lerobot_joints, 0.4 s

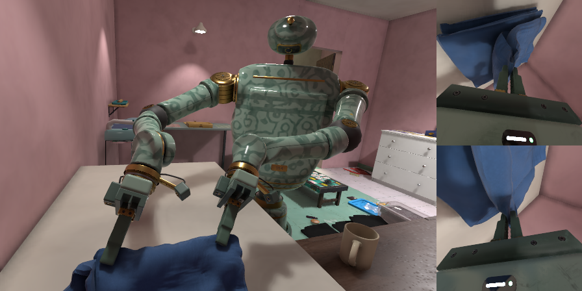R joints 63 45 -64 77 52 -57 124, 683 -346 962, 73 -5 -68, 64 38 66, 7. L joints 72 -16 -85 52 36 -68 23, 612 -173 969, 76 -21 -62, 65 27 71, 7. Torso joints 370. Base. Camera 976 -157 1227, -97 -9 -22, -11 99 7
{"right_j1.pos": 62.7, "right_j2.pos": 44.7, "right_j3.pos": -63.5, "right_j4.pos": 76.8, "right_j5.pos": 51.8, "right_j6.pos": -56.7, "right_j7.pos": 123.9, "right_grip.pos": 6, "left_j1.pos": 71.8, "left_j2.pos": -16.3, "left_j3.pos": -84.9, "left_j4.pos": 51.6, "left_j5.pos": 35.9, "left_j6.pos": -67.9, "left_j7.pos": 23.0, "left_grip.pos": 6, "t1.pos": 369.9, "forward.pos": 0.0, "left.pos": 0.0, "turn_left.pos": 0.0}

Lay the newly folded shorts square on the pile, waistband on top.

{"right_j1.pos": 62.2, "right_j2.pos": 46.0, "right_j3.pos": -65.1, "right_j4.pos": 76.9, "right_j5.pos": 54.0, "right_j6.pos": -54.6, "right_j7.pos": 123.6, "right_grip.pos": 5, "left_j1.pos": 70.9, "left_j2.pos": -17.3, "left_j3.pos": -87.0, "left_j4.pos": 50.8, "left_j5.pos": 36.2, "left_j6.pos": -68.2, "left_j7.pos": 25.9, "left_grip.pos": 5, "t1.pos": 369.4, "forward.pos": 0.2, "left.pos": 0.0, "turn_left.pos": 0.0}
